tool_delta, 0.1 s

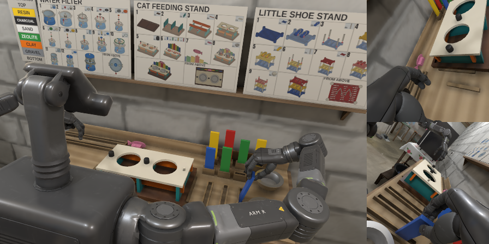R 265 599 735, -33 94 11, -92 -35 19, 5, tips 15 36 125, 23 57 125, 6 56 126, -10 43 56, -22 42 51. L -434 560 890, 0 100 0, -88 0 -48, 70, tips 15 -4 125, 23 -89 126, 6 -90 126, -10 -40 66, -22 -39 60. Base. Camera 1510, 2 47 88, 100 -3 0

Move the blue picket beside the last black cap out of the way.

R500490500490499500495t500516494i499493498m499491496r500500500l501499501 L500500500500500500499t500501500i500500500m500500500l500500500 B500500500
